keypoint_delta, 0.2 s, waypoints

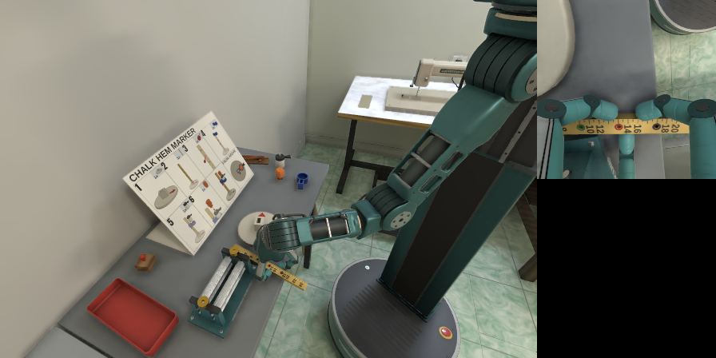R -21 682 424, 0 100 0, 44 0 -90, 26, tips 0 -20 136, 18 10 135, -21 12 136. Base. Camera 1462, -3 63 77, 100 5 0

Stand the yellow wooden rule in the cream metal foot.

R500480500507500486493500514t500501499i497499500m505498497 B500500500
